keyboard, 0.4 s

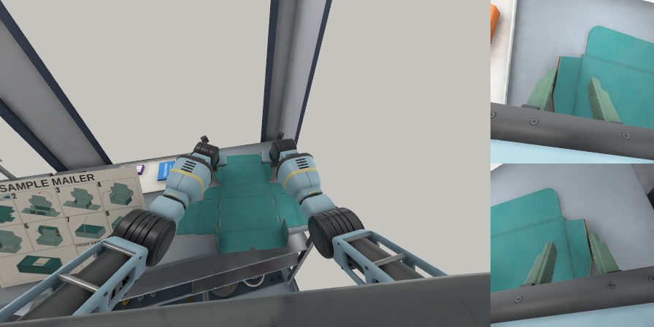R 112 544 614, -12 81 58, 99 9 9, 46. L -131 544 593, 1 80 59, 99 -8 9, 46. Base. Head -5 42. Camera 599, 0 67 74, 100 0 0

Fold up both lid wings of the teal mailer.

R> d25 f18 w2 x1 L> a25 f19 s2 k1 x1
